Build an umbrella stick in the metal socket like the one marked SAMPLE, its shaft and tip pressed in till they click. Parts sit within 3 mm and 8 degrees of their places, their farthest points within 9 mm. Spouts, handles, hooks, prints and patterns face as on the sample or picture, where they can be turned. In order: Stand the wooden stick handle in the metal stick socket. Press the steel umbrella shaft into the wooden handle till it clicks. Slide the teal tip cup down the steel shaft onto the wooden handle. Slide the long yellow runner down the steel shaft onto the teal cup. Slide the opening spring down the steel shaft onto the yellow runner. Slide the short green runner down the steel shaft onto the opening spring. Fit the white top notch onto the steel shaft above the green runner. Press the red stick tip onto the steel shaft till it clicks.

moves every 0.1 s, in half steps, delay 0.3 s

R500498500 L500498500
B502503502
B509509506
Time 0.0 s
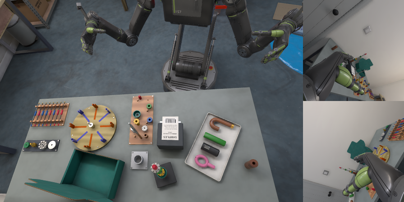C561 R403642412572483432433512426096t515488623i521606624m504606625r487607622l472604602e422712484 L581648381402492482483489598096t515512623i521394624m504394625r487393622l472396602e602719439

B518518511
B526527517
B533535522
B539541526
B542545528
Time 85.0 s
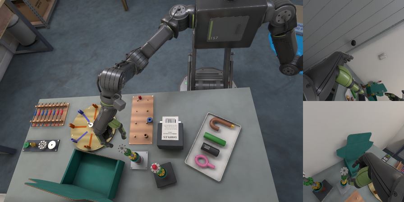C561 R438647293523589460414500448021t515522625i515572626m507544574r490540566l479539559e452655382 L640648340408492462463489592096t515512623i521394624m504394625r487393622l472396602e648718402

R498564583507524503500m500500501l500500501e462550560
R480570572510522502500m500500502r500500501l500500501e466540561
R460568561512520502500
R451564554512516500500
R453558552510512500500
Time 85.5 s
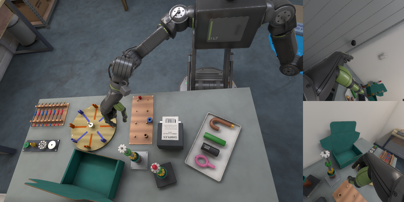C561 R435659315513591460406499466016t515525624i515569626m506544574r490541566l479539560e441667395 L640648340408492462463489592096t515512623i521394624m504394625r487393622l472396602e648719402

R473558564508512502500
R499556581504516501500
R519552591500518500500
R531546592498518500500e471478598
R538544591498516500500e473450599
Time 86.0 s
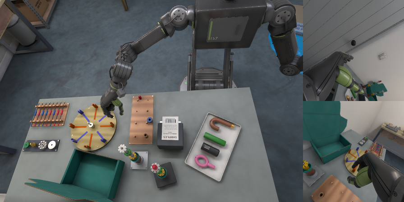C561 R425676331507594466402500479017t515524625i515569626m506544574r490540566l479539560e433673412 L640648340408492462463489592096t515512623i521394624m504394625r487393622l472396602e649719402

R542544590498516498500e478430595
R543544586496516497500e485396587
R544544580496516499500
R541546573498514500500
R535550562498512498500
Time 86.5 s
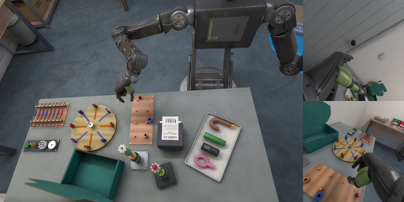C561 R434690355502593463400500495017t515524625i515569626m506544574r490540566l479539560e426666438 L640648340408492462463489592096t515512623i521394624m504394625r487393622l472396602e648719402

R523546541498508498500
R512538521500506500500
R505522507
hold
hold
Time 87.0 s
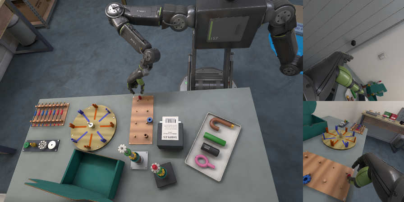C561 R442702371498592461400500505017t515524625i515569626m506544574r490540566l479539560e426641448 L640648340408492462463489592096t515512623i521394624m504394625r487393622l472396602e649719401

hold
hold
hold
R501498496
hold
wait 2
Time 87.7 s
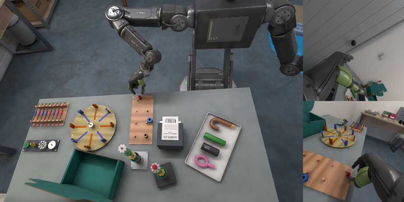C561 R443704372498592461400500506017t515524625i515569626m506544574r490540566l479539560e426643448 L640648340408492462463489592096t515512623i521394624m504394625r487393622l472396602e649719401

R500512498
R499524496t500507500i500494500
R499528494
R499524494i500494500
R499522496t500505500i500494500
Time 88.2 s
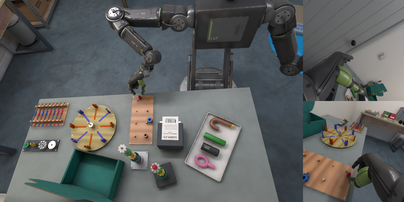C561 R443705371498592461400500506017t515524625i515569626m506544574r490540566l479539560e425645447 L640648340408492462463489592096t515512623i521394624m504394625r487393622l472396602e649719401

R501518496t500505500i500494500
R500510498t500505500i501494500
Ri500497500
Rt500505498i501494498m500500499r500500499
Rt500508497i501491497m500500497r500500497l501500497
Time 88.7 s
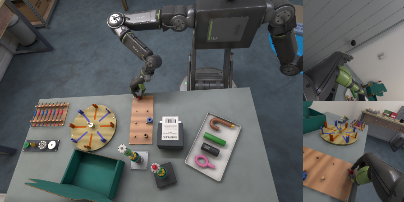C561 R442712370498592461400500506004t515533625i515561626m506544574r490540566l479539560e425653446 L640648340408492462463489592096t515512623i521394624m504394625r487393622l472396602e649719401

hold
R500500498t500510497i501491497m500500497r500500497
Rt501509498m500500497r500500497l500500498
Rm500500497r500500497l500500498
R500496500
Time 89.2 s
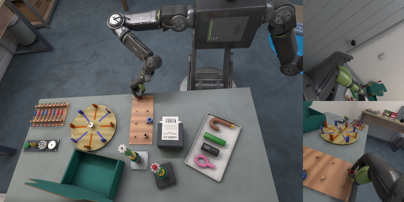C561 R442712370498592461400500506002t515534624i516558626m506544572r490540564l479539557e425653446 L640648340408492462463489592096t515512623i521394624m504394625r487393622l472396602e649719401

R500480498m500500497r500501497l500501498
R501462496
R499452485500498500500
R497448471500494500500m500500497r499501499l500501498
R498442449500488498500
